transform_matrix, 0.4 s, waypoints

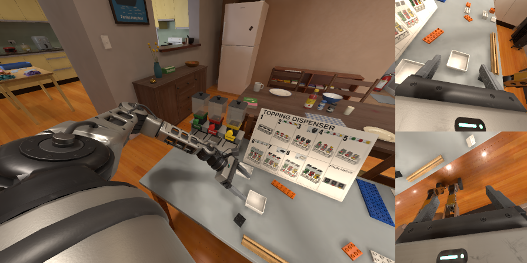R 272 -260 260, 0 0 -100, 0 -100 0, 110. L 433 126 91, 26 -81 -53, -95 -31 0, 92. Base. Head 45 38. Camera 101 61 580, 56 56 -61, 71 -71 0
right matrix: 1.000 0.000 0.000 0.272 0.000 -1.000 0.000 -0.260 0.000 0.000 -1.000 0.260; gripper: 0.110
left matrix: 0.162 -0.952 0.261 0.433 -0.503 -0.307 -0.808 0.126 0.849 -0.001 -0.529 0.091; gripper: 0.092
base: 0.000 0.000 0.000
head: 0.786 0.662

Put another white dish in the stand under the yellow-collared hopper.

left matrix: 0.119 -0.975 0.189 0.445 -0.515 -0.223 -0.828 0.099 0.849 0.001 -0.528 0.025
